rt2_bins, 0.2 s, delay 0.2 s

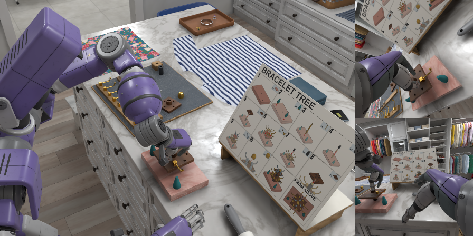R 474 -220 1041, 20 74 -64, 91 11 41, 96, tips 15 -12 123, 21 106 124, 4 106 125, -13 107 122. L 507 29 1025, -13 30 -94, -93 -38 1, 10, tips 15 -29 124, 15 -65 126, 7 -43 73, -10 -40 66. Base. Camera 388 -826 1904, 11 76 -64, 99 -15 0

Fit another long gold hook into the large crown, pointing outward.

0 128 128 128 128 128 128 0 128 128 128 128 128 128 128 128 128 128 128 128 129 145 160 126 126 120 229 128 128 128 128 128 128 128 128 128 128 128 128 128 128 128
